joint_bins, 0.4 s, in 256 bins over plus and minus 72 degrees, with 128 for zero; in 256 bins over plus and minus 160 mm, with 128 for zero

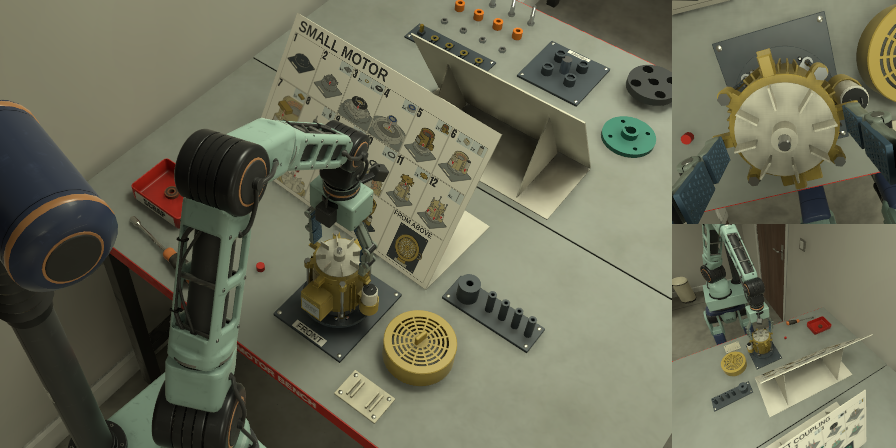R joints -31 24 -16 109 9 48 6, 464 139 182, 0 0 -100, 7 -100 0, 104. Torso joints 427. Base. Camera -235 -498 1458, 45 42 -78, 69 -72 1

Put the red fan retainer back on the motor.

124 122 126 123 126 139 141 118 128 128 128 128
